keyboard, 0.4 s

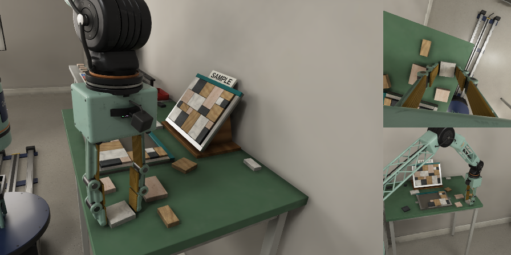R -116 353 425, 0 100 0, -78 0 -63, 60. Base. Camera 384, 3 38 92, 100 -8 0

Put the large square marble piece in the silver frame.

> x14
